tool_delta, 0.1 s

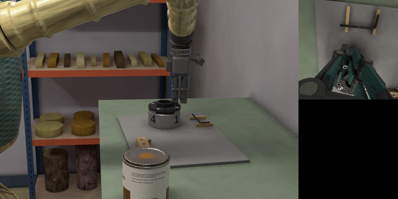R 111 419 1441, 0 100 0, 1 0 -100, 12. Base. Camera 517, 0 29 96, 100 -2 0

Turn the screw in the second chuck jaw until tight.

R498490500500501450499 B500500500
